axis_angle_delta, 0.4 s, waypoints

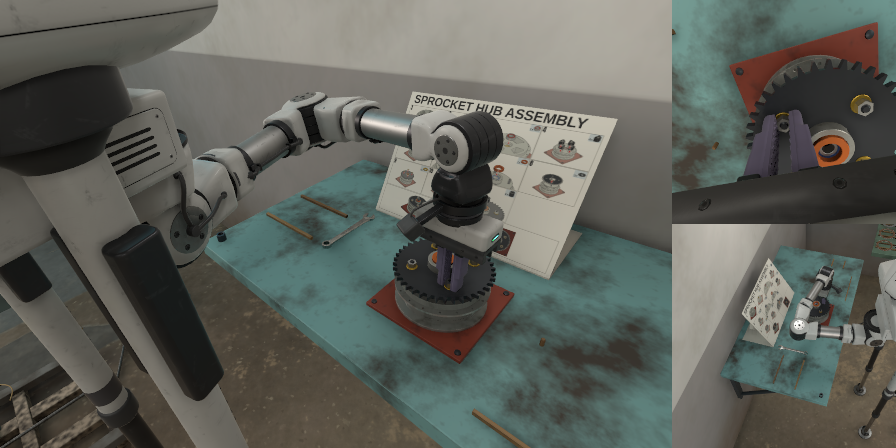R 449 -341 100, 0 0 -100, 33 94 0, 12. Base. Camera 3 -415 500, 71 44 -55, 47 -88 -9

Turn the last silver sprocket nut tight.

position: 0.1 -0.1 0.0; rotation: 0.00 0.00 -1.00 51.7; gripper: 0.0
base: 0.0 0.0 0.0
